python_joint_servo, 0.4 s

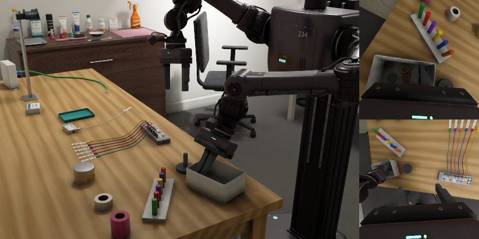R joints 132 37 -120 101 -66 30 152, 520 -135 233, 13 19 -97, 8 -98 -18, 86. L joints 87 32 -98 96 -65 -31 166, 586 97 48, 51 -1 -86, 25 -96 16, 3. Torso joints 667. Camera 1201 907 626, -51 -77 -38, -83 56 0
right.servo_j([2.302, 0.640, -2.096, 1.770, -1.145, 0.519, 2.657])
right.gripper.move(0.086)
left.servo_j([1.513, 0.557, -1.710, 1.683, -1.131, -0.541, 2.903])
left.gripper.move(0.003)
torso.move(0.667)

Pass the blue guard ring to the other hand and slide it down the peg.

right.servo_j([2.206, 0.786, -2.048, 1.797, -0.908, 0.408, 2.580])
right.gripper.move(0.034)
left.servo_j([1.510, 0.723, -1.605, 1.712, -1.028, -0.285, 2.890])
left.gripper.move(0.000)
torso.move(0.665)
